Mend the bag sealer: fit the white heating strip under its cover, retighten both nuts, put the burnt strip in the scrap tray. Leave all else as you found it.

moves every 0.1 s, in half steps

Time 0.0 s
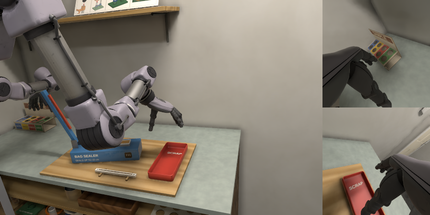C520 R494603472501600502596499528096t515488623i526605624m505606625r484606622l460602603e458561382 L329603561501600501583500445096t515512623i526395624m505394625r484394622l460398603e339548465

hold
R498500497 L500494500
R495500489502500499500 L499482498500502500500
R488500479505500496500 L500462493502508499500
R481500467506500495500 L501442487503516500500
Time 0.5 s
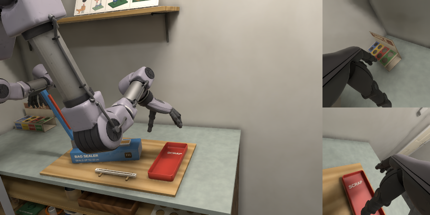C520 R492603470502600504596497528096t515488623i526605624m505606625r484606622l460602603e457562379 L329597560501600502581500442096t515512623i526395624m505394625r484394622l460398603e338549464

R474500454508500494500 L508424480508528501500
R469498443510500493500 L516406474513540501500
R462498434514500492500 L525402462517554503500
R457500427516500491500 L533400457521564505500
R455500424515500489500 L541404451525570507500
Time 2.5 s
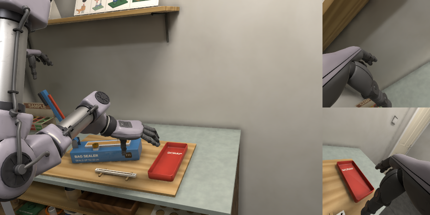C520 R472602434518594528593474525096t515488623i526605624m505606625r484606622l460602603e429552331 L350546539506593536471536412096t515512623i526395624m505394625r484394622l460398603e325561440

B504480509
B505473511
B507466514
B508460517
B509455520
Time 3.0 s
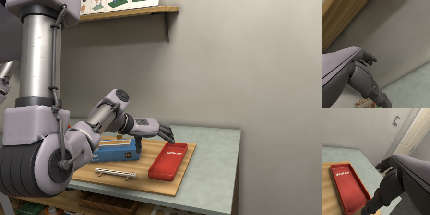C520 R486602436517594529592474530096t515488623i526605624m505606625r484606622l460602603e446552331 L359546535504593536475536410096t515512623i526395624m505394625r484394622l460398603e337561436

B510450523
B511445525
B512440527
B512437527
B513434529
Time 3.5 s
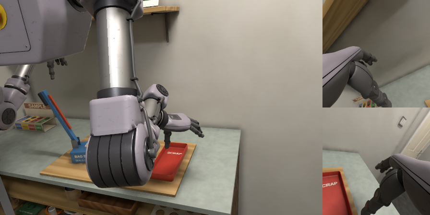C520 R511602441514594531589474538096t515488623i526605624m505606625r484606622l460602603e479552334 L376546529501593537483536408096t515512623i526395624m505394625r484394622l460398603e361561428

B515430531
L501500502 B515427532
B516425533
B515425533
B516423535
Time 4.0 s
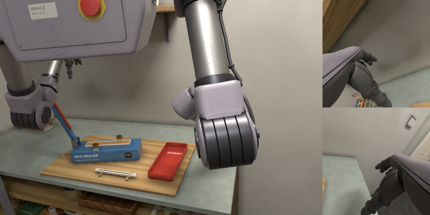C520 R542602452511594532584474548096t515488623i526605624m505606625r484606622l460602603e523552341 L397546523497593536494536407096t515512623i526395624m505394625r484394622l460398603e394561421

B516425533
L497500500 B516424534
B516425533
B515426533
B515429531
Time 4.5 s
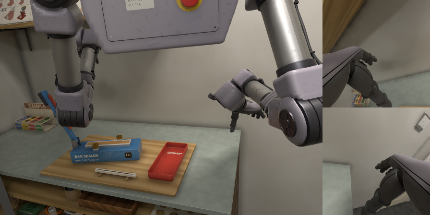C520 R572601467507594533578474557096t515488623i526605624m505606625r484606622l460602603e566552354 L420546520492593536505536407096t515512623i526395624m505394625r484394622l460398603e429561418

B513434529
B513436528
B512440527
B511444525
B510450522
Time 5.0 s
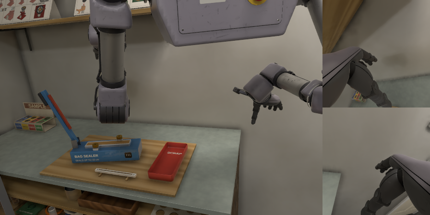C520 R594602481504594534572474565096t515488623i526605624m505606625r484606622l460602603e600552369 L438546519489593535514536408096t515512623i526395624m505394625r484394622l460398603e458561419

B509455520
B508462517
B506468514
B505474511
B503480509
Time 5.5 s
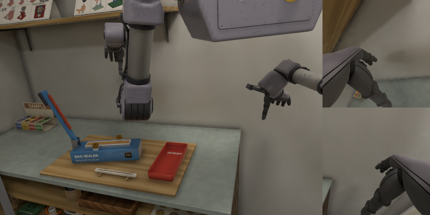C520 R607602489502594534568474568096t515488623i526605624m505606625r484606622l460602603e620552379 L449546520487593534519536409096t515512623i526395624m505394625r484394622l460398603e475561421

B502487506
hold
hold
hold
hold
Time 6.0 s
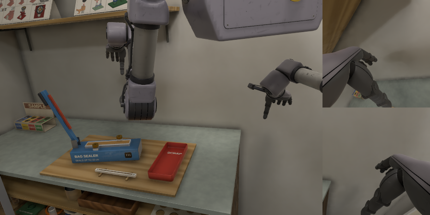C520 R608602490501594534568474569096t515488623i526605624m505606625r484606622l460602603e623552381 L449546520487593534519536409096t515512623i526395624m505394625r484394622l460398603e478561422

hold
hold
Lr500505501
Lr502528499l503515506
Lr505559477l510546501
Lr504557452l512561476
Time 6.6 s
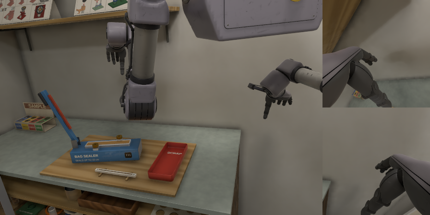C520 R608602490501594534568474569096t515488623i526605624m505606625r484606622l460602603e623552381 L450546520487593534519536409096t515512623i526395624m505394625r488443609l468433608e478561422

Lr502532448l508544452
Lr500507469l503517461
Lr500501492l500501482
Lr500500497l500500495
L499498498498502501500t500497501i500502501m500503500l500499496
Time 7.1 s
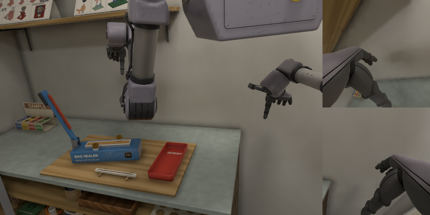C520 R608602490501594534568474569096t515488623i526605624m505606625r484606622l460602603e623552381 L450546520487593534519536409096t515512623i526395624m505394625r489461567l473463562e478561422

L499494496498510504500t500494501i499506501m500506500r500499498
L497492490497524510500t500491501i499509501m500509500
L495496479493546517500t500490500i499510500m500510500
L492502469489564525500t500490500i499509500m500511500
L491510460488580531500t500490500i499509500m500511500
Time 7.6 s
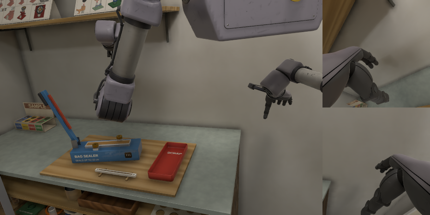C520 R608602490501594534568474569096t515488623i526605624m505606625r484606622l460602603e624552381 L448545515485593533481530407074t515498624i525409626m505409625r489460566l473462560e460556414

L493518456485590533500t500490500i499510500m500511500
L491530453483596534500t500489500i499511500m500511500
L492540454483594534500t500489500i499511500m500510500
L492554454482592533500t500489500i499510500m500510500
L491568457482592533500t500491500i500505500m500505500
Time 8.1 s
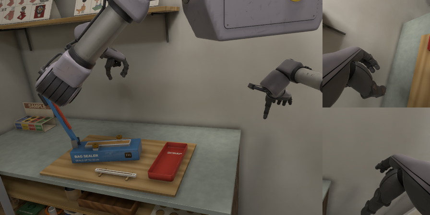C520 R608602490501594534568474569096t515488623i526605624m505606625r484606622l460602603e624552381 L446555504482593533414501450041t515481624i523426626m505425625r489460566l473462560e431535401

L491584460482590533500t500498500i500504500m500505500
L495598462482580530500t500498500
L497606468485566523500t500493499i499506499m500505499r500500499l500500499
L497612475487550517500t500501500i500501500m500501500r500500501l500501500
L497612482491536514500t500501500m500499500r500500501l500500501
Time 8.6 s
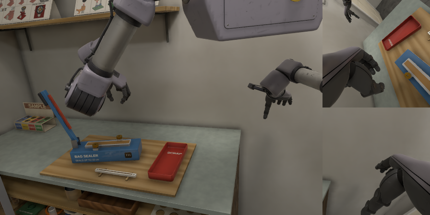C520 R608602490502594534568474569096t515488623i526605624m505606625r484606622l460602603e623552381 L444581496482593533403478507032t515477624i523430625m505430625r489460566l473463559e443547408

L499606488493524510500t500502500i500498500l500500501
L501596492495516506500
L501576494498508504500
L500552497
L500530500
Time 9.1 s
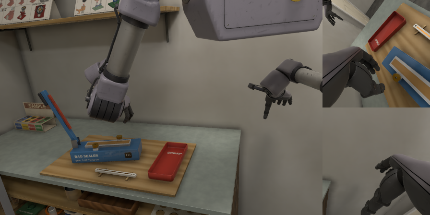C520 R608602490502594534568474569096t515488623i526605624m505606625r484606622l460602603e623552381 L445600494481593532405475518034t515478624i523429625m505428625r489460567l473463560e455554411

hold
L500504500
hold
hold
L497508502496502498500
L492520506489504495500
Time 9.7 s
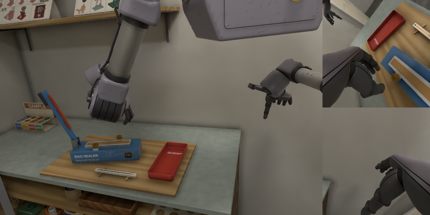C520 R608602490501594534568474569096t515488623i526605624m505606625r484606622l460602603e623552381 L444602494481593531405475518034t515478624i523429625m505428625r489460567l473463560e456555412

L482536506472512488500
L478546504457520482500
L480548502456520480500
L487546499464520481500
L494538495477528489500
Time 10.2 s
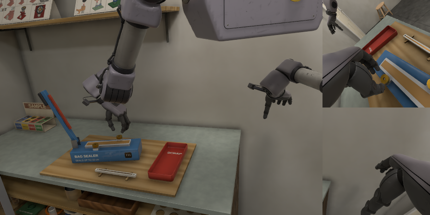C520 R608602491502594534568474569096t515488623i526605624m505606625r484606622l460602603e623552381 L440613494498600504407497536034t515478624i523429625m505428625r489460567l473463560e459548438

L499524498490542497500
L499520498498560501500
L500520500500572503500
L501516502500562503500
L501510502498542501500
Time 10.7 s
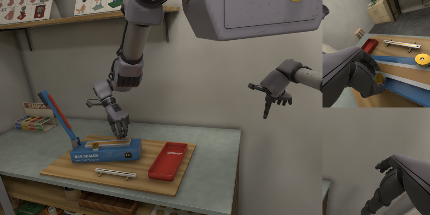C520 R608602491502594534568474569096t515488623i526605624m505606625r484606622l460602603e623552381 L440619493500600500434500575034t515478624i523429625m505428625r489460567l473463560e467542453

L497506500500520500500
L498502501501508502500
hold
hold
Lt500499500i500501500m500501500
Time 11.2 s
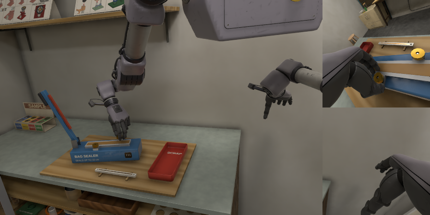C520 R608602491501594534568474569096t515488623i526605624m505606625r484606622l460602603e623552381 L440620493500600500442500581034t515478624i523429625m505428625r489460567l473463560e468541455

L500500500500498500500t500496500i500505500m500505500
L500500500500496500500
L500500500500494500500t500496500i500505500m500505500
L500500500500490500500t500497500i500505500m500505500
L500500500500486500500t500497500i500505500m500505500
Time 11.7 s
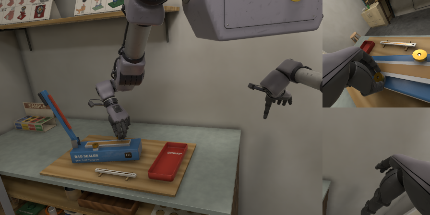C520 R608602490501594534568474569096t515488623i526605624m505606625r484606622l460602603e623552381 L440620493500600500437500578022t515473624i522435626m505436625r489460567l473463560e468541454

L497500500500476500500t500497500i500499500m500505500
L498500501500464500500t500496499i500503499m500502499r500500499l500500499
L500500500500446500500t502484495i499509497m500508496r500500497l500500498
L500500500500430500500t503474490i499515495m500514493l500500497
L499500498502408499500t503472489i499516494m500514493r500500497
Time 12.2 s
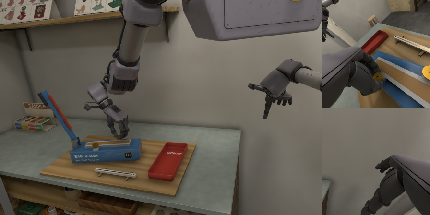C520 R608602490501594534568474569096t515488623i526605624m505606625r484606622l460602603e624552381 L440620493499600499410500543018t515470623i522436625m505437625r489460564l473463557e463544448

L499500498502392499500i499516494m500515493r500500497l500500497
L499500498502384499500m500515494r500500497
L500500500502382499500i499516495r500500497l500500498
L502500499502382499500r500500497l500500498
L502500499502382499500
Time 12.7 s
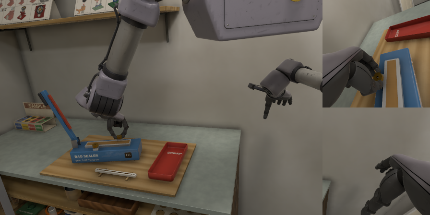C520 R608602490501594534568474569096t515488623i526605624m505606625r484606622l460602603e624552381 L441620493500600499415499447018t514470624i522437625m505437625r489460559l473463554e454553417

L500500500503384500500t504473489r500499497l500499498
L500500500503382500500
L500500500501384502500
L501500502501382502500t505472489r500499499l500499499
L501500502501382502500
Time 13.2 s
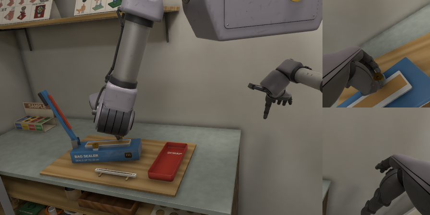C520 R608602490502594534568474569096t515488623i526605624m505606625r484606622l460602603e623552381 L441620493501600499500499400018t515470624i522437625m505437625r488458556l473461552e464559395

L501500502501382502500
L501500502500384503500r500499500l500499499
L501500502500386503500
L501500502500382503500
L501500502500382503500
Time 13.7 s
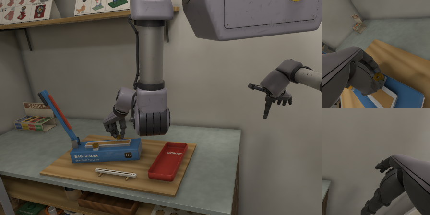C520 R608602490502594534568474569096t515488623i526605624m505606625r484606622l460602603e623552381 L441620493502600501585499447018t516470624i522437625m505438625r488457556l472460551e487565401

L501500502498380504500
L501500502497382502500
L501500502498384501500
L500500503498384501500
L500500503497382500500
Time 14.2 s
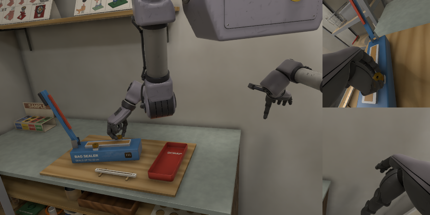C520 R608602490502594534568474569096t515488623i526605624m505606625r484606622l460602603e623552381 L441620494500600501589499545018t516470624i522437625m505438625r488457556l472460551e492562426

L500498503497382500500
L498498501497382500500
L498498501497388500500
L498498501497408500500
L500498500499434498500
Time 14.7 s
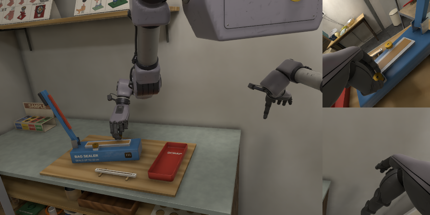C520 R608602490501594534568474569096t515488623i526605624m505606625r484606622l460602603e624552381 L440620494499600500518500598018t516470624i522437625m505438625r488457556l472460551e482550449

L500498500499464498500
hold
hold
L498500501500500500500t502472489m500514493
hold
hold
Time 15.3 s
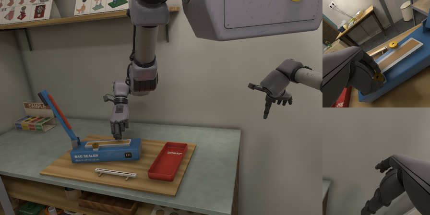C520 R608602490502594534568474569096t515488623i526605624m505606625r484606622l460602603e624552381 L440620494500600500508500600018t515470624i522437625m505438625r488457556l472460551e479547452

L500500500500506500500t502479493i499512496m500511495
L500500500500514500500t501493498i500504499m500504499
L501500502500532500500t500501500i500499500m500499500
L501500502500552500500
L501502502502578499500
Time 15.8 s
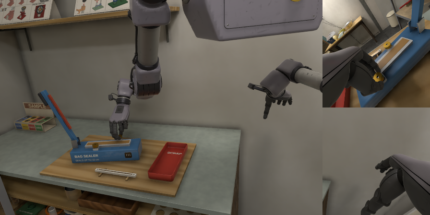C520 R608602491502594534568474569096t515488623i526605624m505606625r484606622l460602603e623552381 L440619494500600500535500594022t515472624i522434626m505435626r488457556l472460551e483550449

L500502500502600499500t500501500i500500499m500500499
L503500500501608502500t500503500i500498500m500498500
L503500500501612502500t500506500i501494500m500494500r500501503l500501502
L503502500501610502500m500494500r500502506l500502505
L499502498501612502500t500502501i500497500m500497500r500503507l501502505
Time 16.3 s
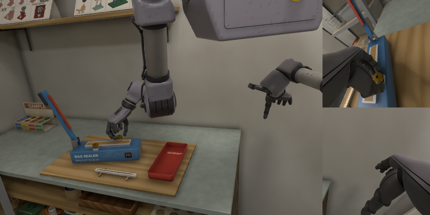C520 R608602490501594534568474569096t515488623i526605624m505606625r484606622l460602603e623552381 L441620494500600500597500526033t515477624i523429625m505429625r488459561l473462554e493561426

L500500497501610502500r500501505l500501505
L500500497500614500500t500499500i500501500r500500504l500500504
L502502499502612499500
L500502500502612499500
L499500498502614499500
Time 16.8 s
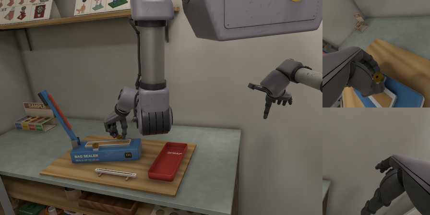C520 R608602490501594534568474569096t515488623i526605624m505606625r484606622l460602603e624552381 L441620493499600499574500433032t515477624i523430625m505429625r489460566l473462559e489565403

L499500498502612499500
L499500498503610498500
L500500500502612496500
L499498498500610497500
L498498501500612497500
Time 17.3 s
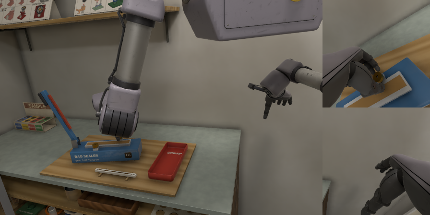C520 R608602490501594534568474569096t515488623i526605624m505606625r484606622l460602603e624552381 L441620493498600500487499401032t515477624i523430625m505429625r489459566l473462559e467560394

L498498501499612496500
L498498501499612496500
L498498501499612496500
L500498500499614496500
L500496503499612496500
